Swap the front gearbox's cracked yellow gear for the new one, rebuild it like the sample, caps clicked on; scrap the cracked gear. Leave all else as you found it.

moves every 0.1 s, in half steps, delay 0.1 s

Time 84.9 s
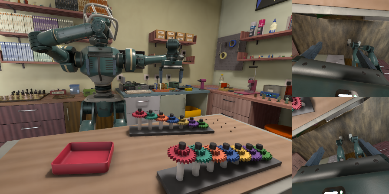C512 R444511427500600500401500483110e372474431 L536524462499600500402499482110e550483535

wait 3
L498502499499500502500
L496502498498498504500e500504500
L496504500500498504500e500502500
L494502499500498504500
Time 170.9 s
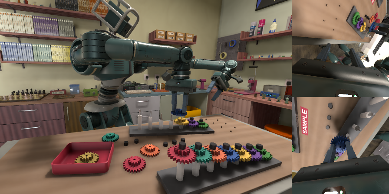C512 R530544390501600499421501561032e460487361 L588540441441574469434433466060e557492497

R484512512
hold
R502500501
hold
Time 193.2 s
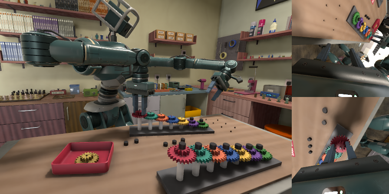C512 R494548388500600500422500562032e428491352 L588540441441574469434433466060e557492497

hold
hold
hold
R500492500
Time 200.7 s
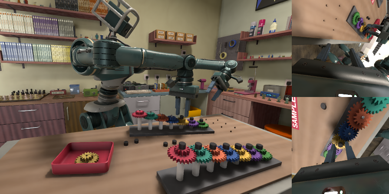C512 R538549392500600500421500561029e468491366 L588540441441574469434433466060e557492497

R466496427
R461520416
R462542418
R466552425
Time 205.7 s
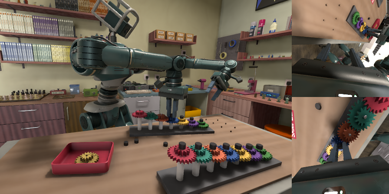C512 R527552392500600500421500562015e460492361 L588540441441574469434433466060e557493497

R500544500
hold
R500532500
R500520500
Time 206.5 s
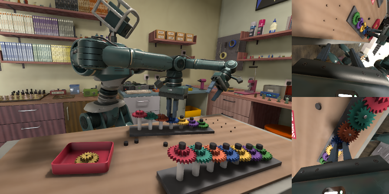C512 R527552392499600500421500562015e460492361 L588540440441574469434433466060e557493497

hold
hold
R502492501500500500514
hold
hold
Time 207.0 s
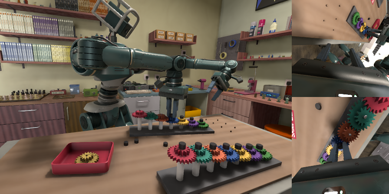C512 R528551392500600500421500562020e460492361 L588540440441574469434433466060e557493497

hold
R498500499
R498486499
R498474492
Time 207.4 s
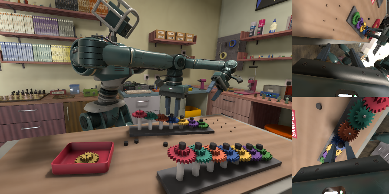C512 R528550392500600500421500562029e460492361 L588540440441574469434433466060e557493497

R486478463
R476494430
R470518411
R470540409
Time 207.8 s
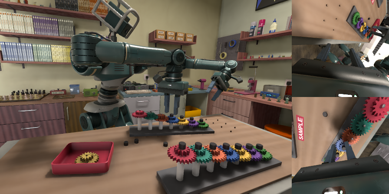C512 R525546384500600500421500562029e455490359 L588540441441574469434433466060e557493497

R470552416
R473556424
R481548447
R492534473
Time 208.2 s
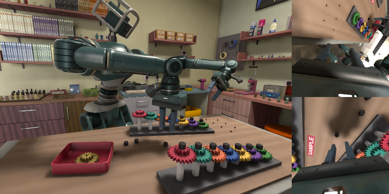C512 R518557366499600500421499562029e445495355 L588540440441574469434433466060e557493497

R499518490
hold
hold
R500500500501500498500
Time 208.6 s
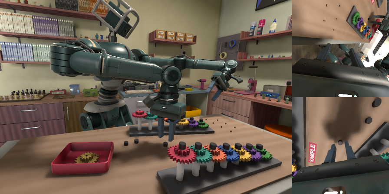C512 R517561362499600500421499561029e444497355 L588540440441574469434433466060e557493497

hold
hold
hold
hold
R499512502
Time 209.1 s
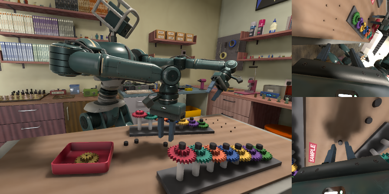C512 R517562362500600500421500561029e443497355 L588540440441574469434433466060e557493497

R499526502
R500532500e505508503
R500528500e504502502
R500518500e502500501
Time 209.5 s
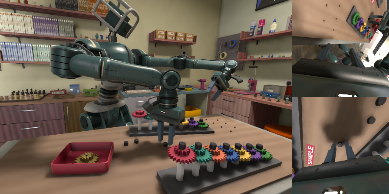C512 R517567362500600501421500561029e444498355 L588540440441574469434433466060e557492497

Re500502500
hold
R500498500500500500471
hold
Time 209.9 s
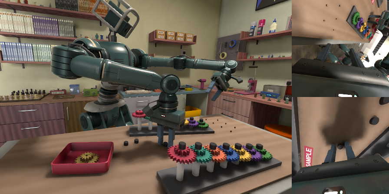C512 R517568362500600500421500561027e444498355 L588540440441574469434433466060e557492497

hold
hold
R500498500
R500486500
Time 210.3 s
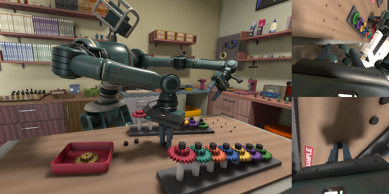C512 R517568362500600500421500561015e444498355 L588540440441574469434433466060e557492497

R500468504
R499444522
R499428545
R496426566
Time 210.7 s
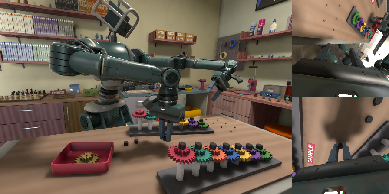C512 R517559365501600500421500562015e443494354 L588540440441574469434433466060e557492497

R497432582
R498444588
R497456585
R497480564
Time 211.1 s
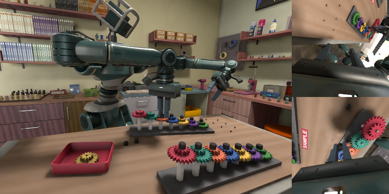C512 R517546381501600500421501562015e446490355 L588540441441574469434433466060e557492497

R498500542
R499506518
R500502504
hold
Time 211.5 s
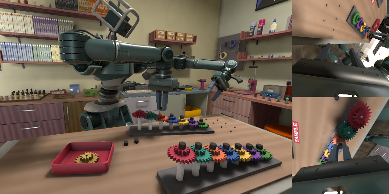C512 R516544391500600500421500562015e450489356 L588540440441574469434433466060e557492497

hold
R500510500
R500520500
R500522500
R500520500
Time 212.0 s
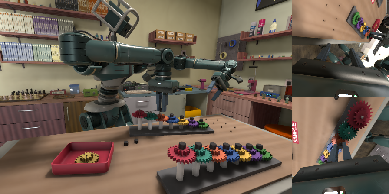C512 R516546391500600500421500562015e450490356 L588540440441574469434433466060e557492497

R500524500
R500530500
R500536500
R500544500
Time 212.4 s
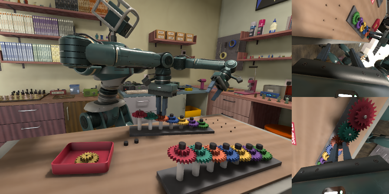C512 R516549391501600500421501562015e450492356 L588540441441574469434433466060e557492497

R500546500501500503500
hold
R500534500
R500522500
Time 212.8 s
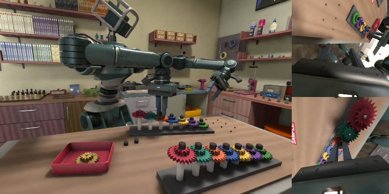C512 R516549391501600499421501562015e450492356 L588540441441574469434433466060e557492497

R500508500
R500496500
R500494500
hold
